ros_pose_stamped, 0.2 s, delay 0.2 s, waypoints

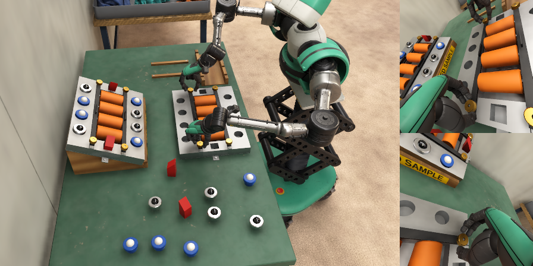R 545 -4 57, 0 -1 -100, 93 -37 1, 27, tips 15 26 124, 24 68 126, 7 68 126, -10 40 63, -21 39 58. L 542 337 56, 0 1 -100, -60 80 1, 25, tips 16 -28 124, 24 -69 126, 5 -68 125, -10 -42 59, -22 -40 54. Base. Camera 657 1311 1061, -8 -71 -70, -99 12 0
right_pose: {position: {x: 0.5447, y: -0.0044, z: 0.0569}, orientation: {x: 0.827, y: 0.562, z: -0.001, w: 0.004}}
right_gripper: {position: 0.0266}
right_thumb: {thumb_x: 0.0149, thumb_y: 0.0262, thumb_z: 0.1245}
right_index: {index_x: 0.0240, index_y: 0.0680, index_z: 0.1255}
right_middle: {middle_x: 0.0066, middle_y: 0.0677, middle_z: 0.1256}
right_ring: {ring_x: -0.0098, ring_y: 0.0395, ring_z: 0.0628}
right_little: {little_x: -0.0211, little_y: 0.0391, little_z: 0.0577}
left_pose: {position: {x: 0.5420, y: 0.3367, z: 0.0559}, orientation: {x: -0.317, y: 0.948, z: 0.005, w: 0.002}}
left_gripper: {position: 0.0253}
left_thumb: {thumb_x: 0.0164, thumb_y: -0.0278, thumb_z: 0.1243}
left_index: {index_x: 0.0237, index_y: -0.0685, index_z: 0.1258}
left_middle: {middle_x: 0.0055, middle_y: -0.0677, middle_z: 0.1253}
left_ring: {ring_x: -0.0097, ring_y: -0.0419, ring_z: 0.0589}
left_little: {little_x: -0.0215, little_y: -0.0397, little_z: 0.0537}
base: {forward: 0.0000, left: 0.0000, turn_left: 0.000}

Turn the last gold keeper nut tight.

right_pose: {position: {x: 0.5447, y: -0.0044, z: 0.0549}, orientation: {x: 0.683, y: 0.731, z: 0.002, w: 0.002}}
right_gripper: {position: 0.0269}
right_thumb: {thumb_x: 0.0151, thumb_y: 0.0267, thumb_z: 0.1245}
right_index: {index_x: 0.0240, index_y: 0.0686, index_z: 0.1256}
right_middle: {middle_x: 0.0057, middle_y: 0.0670, middle_z: 0.1256}
right_ring: {ring_x: -0.0098, ring_y: 0.0404, ring_z: 0.0660}
right_little: {little_x: -0.0211, little_y: 0.0391, little_z: 0.0592}
left_pose: {position: {x: 0.5422, y: 0.3353, z: 0.0563}, orientation: {x: -0.660, y: 0.751, z: 0.000, w: 0.003}}
left_gripper: {position: 0.0263}
left_thumb: {thumb_x: 0.0159, thumb_y: -0.0266, thumb_z: 0.1243}
left_index: {index_x: 0.0237, index_y: -0.0675, index_z: 0.1258}
left_middle: {middle_x: 0.0064, middle_y: -0.0682, middle_z: 0.1253}
left_ring: {ring_x: -0.0097, ring_y: -0.0389, ring_z: 0.0628}
left_little: {little_x: -0.0209, little_y: -0.0397, little_z: 0.0573}
base: {forward: -0.0001, left: 0.0001, turn_left: 0.000}
